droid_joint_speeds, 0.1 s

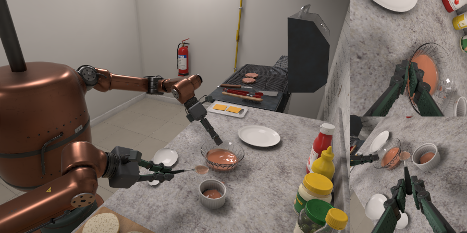R joints 58 44 -38 93 -96 53 6, 660 24 1036, 38 75 -55, 71 -62 -35, 13. L joints 37 65 -16 99 -124 70 69, 696 365 970, 68 -5 -74, 48 -74 48, 5. Torso joints 366. Camera 976 -408 1506, -48 75 -46, 85 52 -3

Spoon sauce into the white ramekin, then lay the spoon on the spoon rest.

[-0.24, -0.23, 0.13, -0.23, 0.81, 0.31, -2.12, 1.00, 0.00, 0.00, 0.00, 0.00, 0.00, 0.00, 0.00, 1.00, 0.000]
